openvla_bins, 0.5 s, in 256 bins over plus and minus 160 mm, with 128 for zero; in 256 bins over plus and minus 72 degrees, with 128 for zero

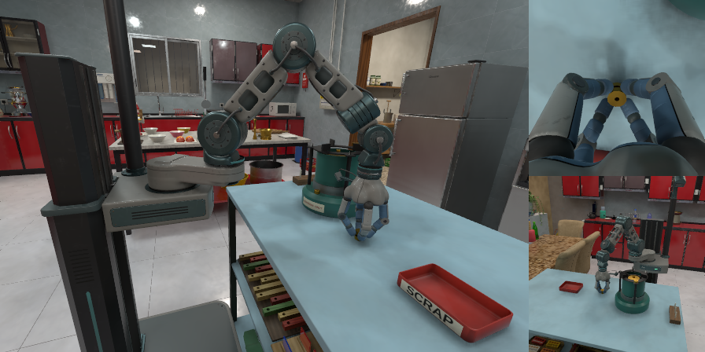R 269 154 697, -2 96 29, 98 8 -19, 22, tips 0 -20 157, 21 0 157, 0 20 157, -20 0 157. Base. Camera 374, 2 -96 -29

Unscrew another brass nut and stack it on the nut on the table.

128 128 128 128 128 128 61 128 119 129 136 128 129 128 137 129 120 128 129 128 128 128
